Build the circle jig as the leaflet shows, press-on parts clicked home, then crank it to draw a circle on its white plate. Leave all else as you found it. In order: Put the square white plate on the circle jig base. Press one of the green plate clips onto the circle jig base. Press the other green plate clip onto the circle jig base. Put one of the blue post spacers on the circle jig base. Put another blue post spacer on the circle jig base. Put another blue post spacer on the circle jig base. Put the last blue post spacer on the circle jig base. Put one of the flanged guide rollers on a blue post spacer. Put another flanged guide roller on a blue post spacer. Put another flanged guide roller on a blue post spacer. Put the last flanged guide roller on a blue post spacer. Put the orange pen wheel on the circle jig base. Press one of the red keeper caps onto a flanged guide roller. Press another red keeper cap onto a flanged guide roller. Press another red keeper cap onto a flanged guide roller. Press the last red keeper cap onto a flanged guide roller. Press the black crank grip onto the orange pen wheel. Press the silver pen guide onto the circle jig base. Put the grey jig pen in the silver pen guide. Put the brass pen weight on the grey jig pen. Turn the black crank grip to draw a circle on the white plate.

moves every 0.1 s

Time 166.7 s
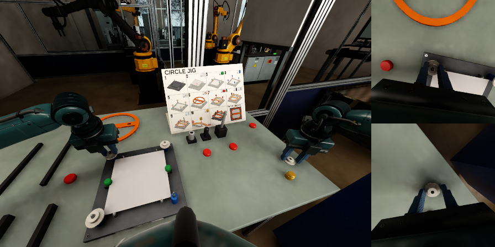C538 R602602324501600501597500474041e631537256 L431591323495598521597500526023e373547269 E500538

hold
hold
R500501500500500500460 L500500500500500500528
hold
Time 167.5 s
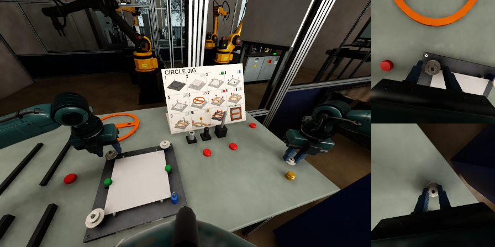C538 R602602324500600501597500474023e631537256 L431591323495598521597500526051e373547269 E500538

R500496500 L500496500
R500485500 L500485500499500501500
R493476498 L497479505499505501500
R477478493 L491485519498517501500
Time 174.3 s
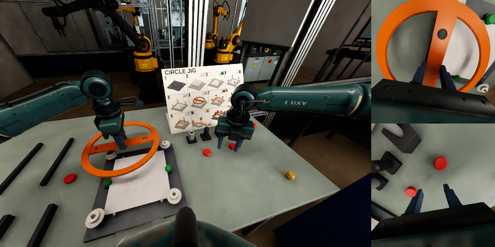C538 R542593333500600500597501474051e604526293 L445584325500600500531500405034e384546285 E500538

R533507529 L534501458
R525505521 L532501459500499499500e507499508
R516503514 L529501463500498499500
R507501506 L523500471
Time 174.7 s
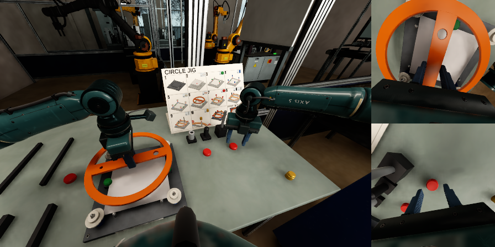C538 R552595341500600500597500474051e607529292 L458584308501600501534501406034e387545288 E500538

L515500481
R500500500 L507500491
hold
L501500500
hold
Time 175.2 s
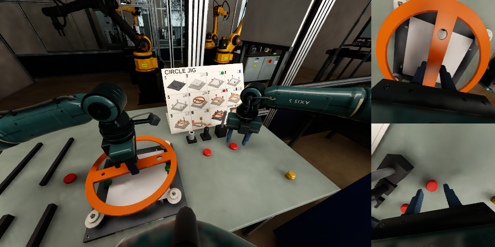C538 R552595341500600501597500474051e607529291 L461584305501600500534500406034e389546290 E500538

hold
R499508501 L501505500
R499516501 L501511500
R499518501 L500512500499500500500
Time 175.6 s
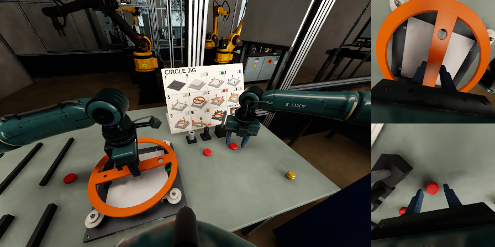C538 R552600341500600501597500474051e607530292 L462587305501600500534499406034e389547290 E500538

R500514501 L500510500
R500508500 L500509500
R500503500 L500509499
Re498495501
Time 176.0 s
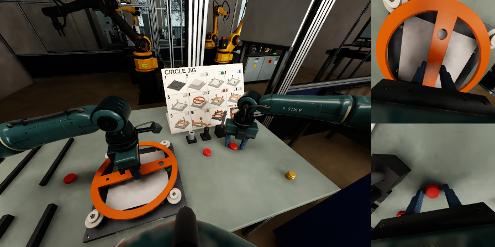C538 R552603341500600501597500474051e607532293 L462591305501600500534499406034e389549290 E500538

L500501500
hold
hold
R500500500500500500460 L500501500500500500517
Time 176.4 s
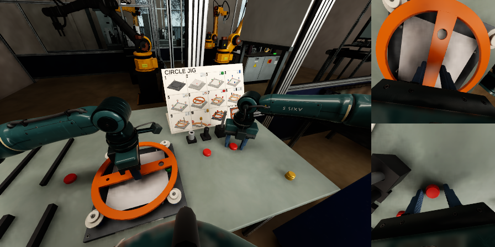C538 R552603341500600501597500474051e606531293 L462591305501600500534499406034e389549290 E500538

R500500500500500500460
R500500500500500500460
R500500500500500500461
hold
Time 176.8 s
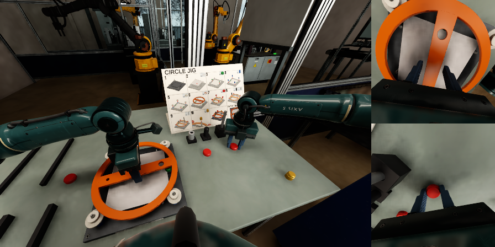C538 R552603341500600501597500474032e606531293 L462592305501600500534499406051e389550290 E500538

hold
R500498500 L500497500
R500488500 L500486500
R498478498 L497476502500499500500
R487476488 L485476512500497500500
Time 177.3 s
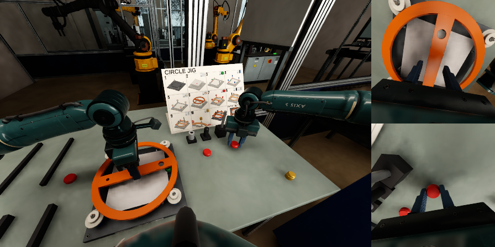C538 R551598341500600501597500474032e607529292 L461586305501600500534499406051e389547290 E500538

R474480477 L473482522500494500500
R466485470 L472490522500494500500
R463490467 L478495516500495501500
R463492466 L489498509
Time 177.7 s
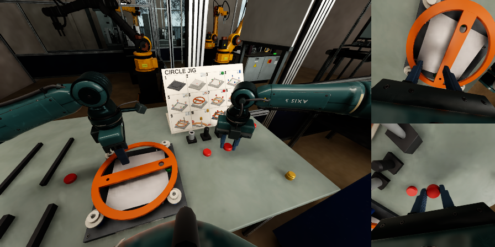C538 R538591329500600501597500474032e603525294 L450581313501600499542499409051e384545285 E500538

R463493466
R462493466
R462492466e475486512 L500500500
R462492466
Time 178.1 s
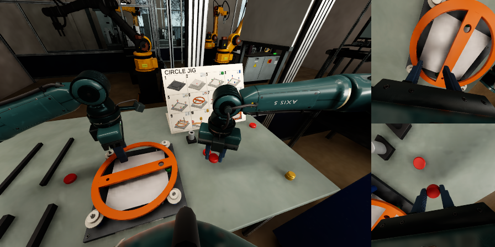C538 R521588314500600501597500474032e593521299 L450581314500600500542500409051e383545284 E500538

R463493466
R463493466
R462492466
R464492467
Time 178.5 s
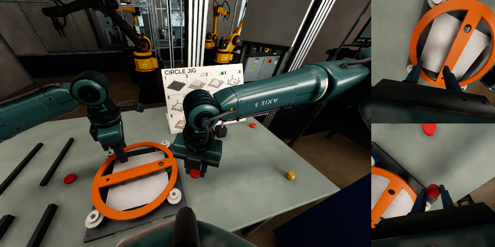C538 R504584299500600501597500474032e578516304 L450581314500600500542500409051e383545284 E500538

R466493469
R473495476e469490502
R482496483
R491498492
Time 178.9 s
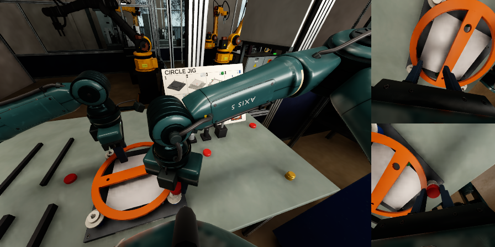C538 R492582288500600501597500474032e564512306 L450581314500600500542500409051e383545285 E500538

R497500498 L500500500
hold
hold
R499506501
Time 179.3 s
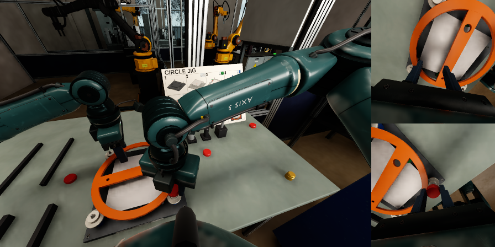C538 R491582287499600501597501474032e563512306 L449581314500600500542500409051e383545284 E500538

R499511501
R499512501
R499511500
R500511499
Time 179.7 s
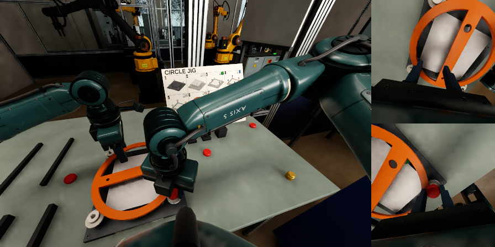C538 R491587288500600501597500474032e561514307 L449581314500600500542500409051e383545284 E500538

R500510500
R500507499
hold
R499501499
R499498499
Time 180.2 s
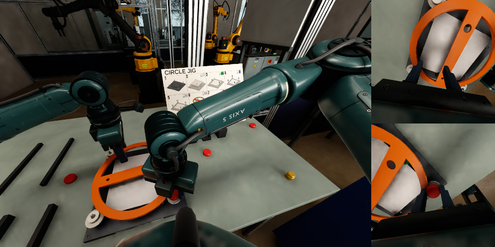C538 R491588288500600501597500474032e561515307 L449581314500600500542500409051e383545284 E500538

hold
R499497499
hold
hold
R500500500500500500500
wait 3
R500500500500500500519
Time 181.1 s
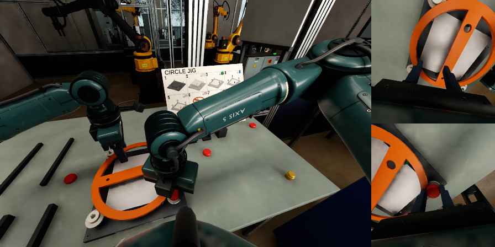C538 R491588288500600501597500474032e561515307 L449581314500600500542500409051e383545284 E500538

hold
hold
hold
R500495500
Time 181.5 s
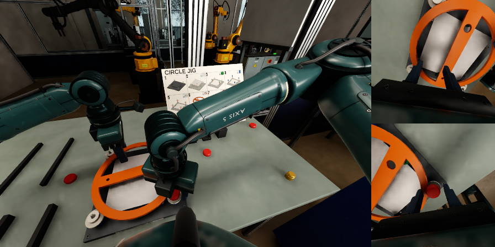C538 R491588288500600501597500474051e561515307 L449581314500600500542500409051e383545284 E500538

R499481499
R505475505
R520482519
R533493530 L505500501
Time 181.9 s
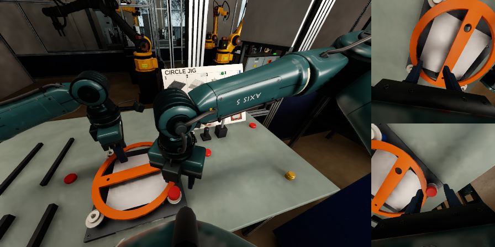C538 R497580293500600501597501474051e568513305 L450581314500600500542500409051e383545284 E500538

R539501535 L516502504e509493511
R539504536 L528504507e518492520
R540505537500500500500 L539505511e529496528
R540505537 L546507512
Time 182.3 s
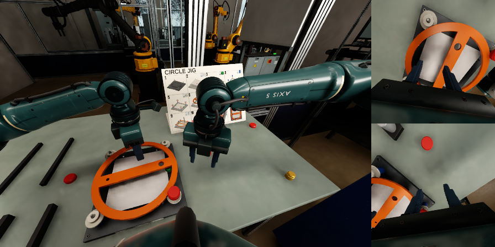C538 R514582309499600500597501474051e587518301 L463583318500600500542500409051e392543293 E500538

R540505537 L549508513
R540505537 L550508513
R539505536e523507487 L549507513
R539505537 L549507512
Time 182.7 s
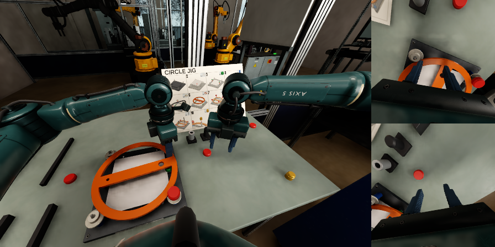C538 R532584325499600500597501474051e600522296 L485586324500600499542500409051e411544305 E500538

R540504537 L549507513
R540505536 L549507513
R540505537 L550507513
R539505537 L549507513e546498505
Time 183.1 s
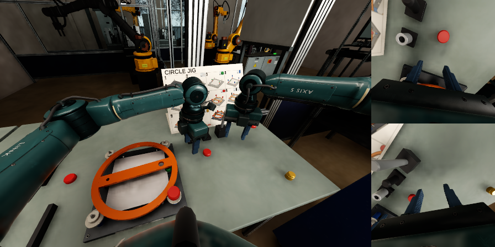C538 R550586342500600500597500474051e606526292 L507589329500600499542500409051e433545311 E500538

R539504536 L547509513e546499502
R539504536 L540512510e539502499
R540505537 L525516507e523506498
R539504537 L510515504
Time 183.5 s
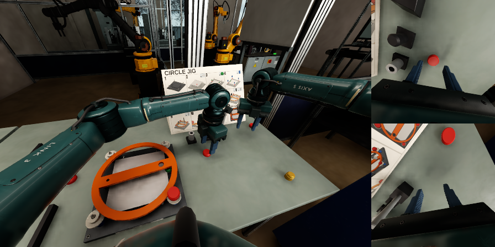C538 R568588358500600500597500474051e606529293 L521595333500600500542500409051e449545311 E500538

R539505537500500499500 L502509501
R539504537
R537506536
R532509531
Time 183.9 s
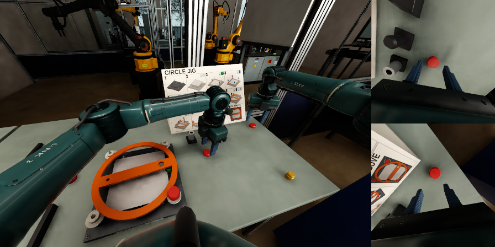C538 R585591373500600499597500474051e599533298 L521596333500600500542500409051e450546311 E500538

R520515520
R508516510
R502509504 L500500500
hold
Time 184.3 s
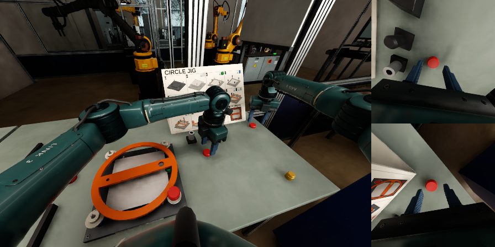C538 R589596377500600500597500474051e594537302 L521596333500600500542500409051e450546311 E500538

R499500500
hold
L500503500
L500511500
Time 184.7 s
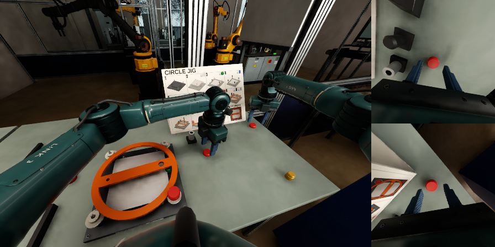C538 R589596377501600500597500474051e594537302 L521598333500600500542500409051e450547311 E500538

L500517500
L500518500
L500513500
L500506500
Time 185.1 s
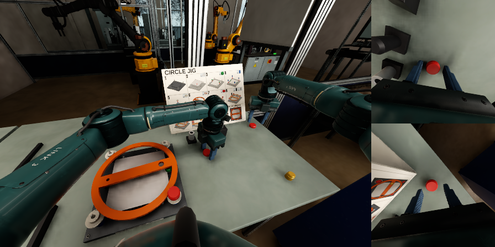C538 R589596377501600500597500474051e594537302 L521604333500600500542500409051e450550311 E500538

hold
hold
L500501500500500500460
L500501500500500500460
L500501500500500500460
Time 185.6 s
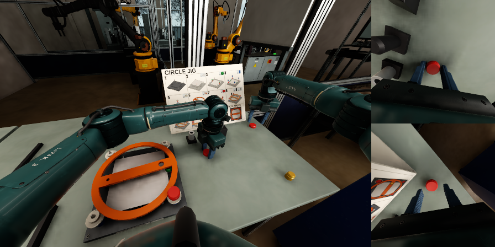C538 R589596377501600500597500474051e594537302 L521604333500600500542500409034e450550311 E500538

L500501500500500500461
hold
hold
R504500498 L500497500
R513500492500502500500 L500486500
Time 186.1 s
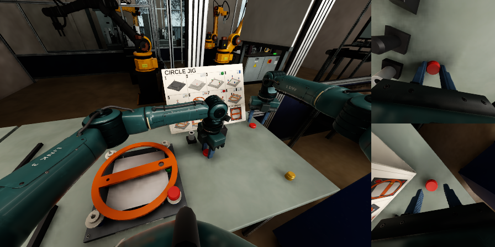C538 R590596376501600500597500474051e595536302 L521604333500600500542500409033e450550311 E500538

R524500486500505500500 L498473498
R535500480500507500500 L492463494500499500500
R541500476500508500500 L483464489500498500500
R543500474500509500500 L471475482500496501500e468489501
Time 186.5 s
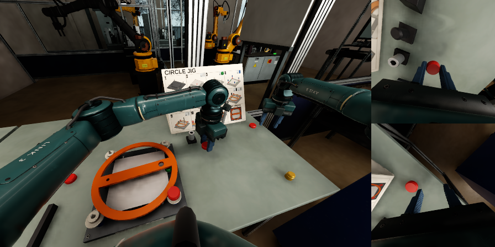C538 R603596368501600500594499465051e606536293 L518590331501600500544500410033e445544311 E500538

R543500474500509500500 L462487476500495501500e458495499
R541499475500508500500 L458494474499495500500e457498497
R537499478500507500500e518498479 L458497473499495500500e456503493
R528500483499506500500 L458497473499495500500e457498491
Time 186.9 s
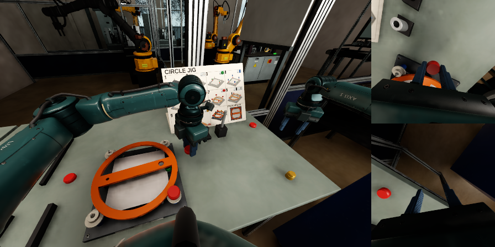C538 R621595357501600500588500453051e617535282 L500585320501600500550500414033e427543310 E500538

R518499490500504500500 L457498473499495501500
R508501495e504501496 L457499473499495501500e457490485
Re501499499 L458498472499495500500
R500500500 L458497472499495500500
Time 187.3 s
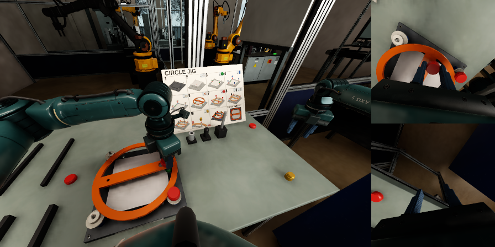C538 R626596354501600500587500450051e619535280 L482584308501600500557500418033e407540303 E500538

L458498473499495501500
L460498474499495501500
L464498477499495500500
L472498482499496500500
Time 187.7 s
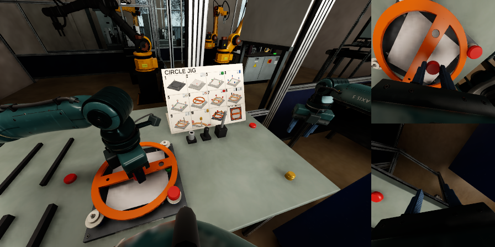C538 R626595355501600500587500450051e619535280 L465583296501600500563499422033e391540292 E500538

L483499489
L493500495
hold
hold
hold
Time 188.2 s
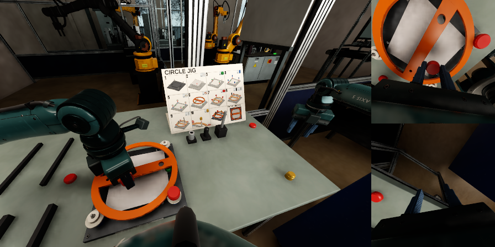C538 R626596355501600500587500450051e619535280 L460582293501600499564499423033e386540288 E500538

B499500508
B496500523
B493499541
B491498554
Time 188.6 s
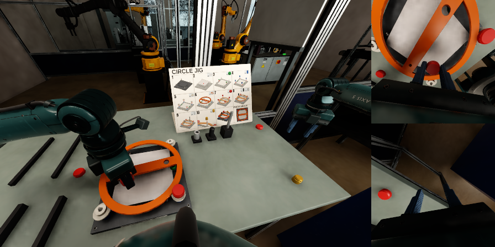C538 R626596354501600500587500450051e619535280 L460582293500600499564499423033e386540288 E500538

B490498559
B491499558
B492499549
B494499535
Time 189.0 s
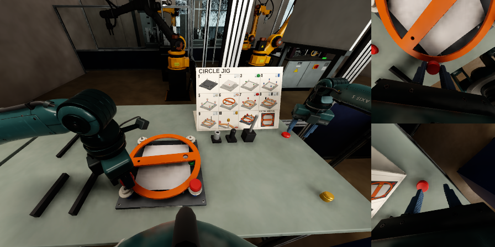C538 R626595355501600500587499450051e619535280 L460583293501600499564499423033e387540288 E500538

L500500500 B497500517
hold
hold
hold
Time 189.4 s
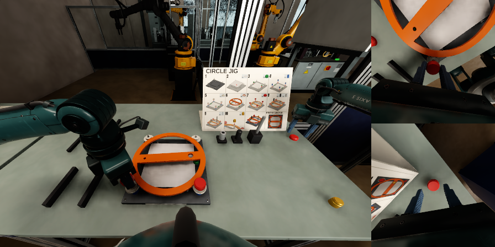C538 R626596354501600500587499450051e619535280 L460583293501600499564499423033e386540288 E500538

hold
hold
R502508501 L501506501
R503516501500501500500 L502512501500500499500
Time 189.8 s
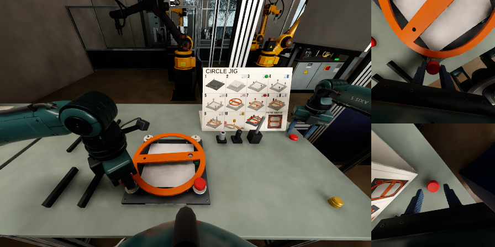C538 R627598355501600500587499450051e619535280 L460584294501600499564499423033e386541288 E500538

R502518501 L502513501
R500515500 L501510501
R500508500 L500510500
L500510499
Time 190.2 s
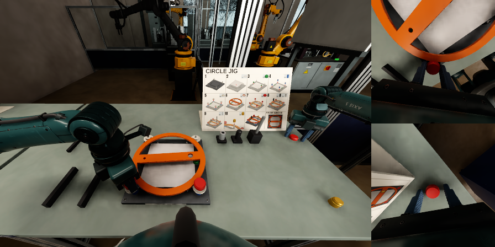C538 R627603355501600500586500450051e618538281 L461589294501600499564499423033e386544288 E500538

L500506500
hold
L500502500
L500499500
R500500500 L500498500
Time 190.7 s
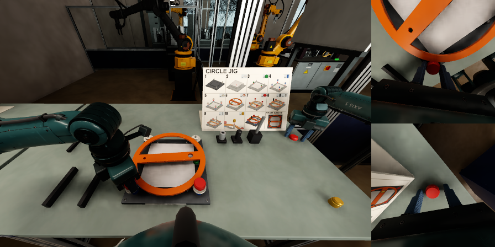C538 R627603355501600500586499450051e618538281 L461589294501600499564499423033e386544288 E500538

hold
hold
L500500500500500500500
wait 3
R500500500500500500460 L500500500500500500518
R500500500500500500460
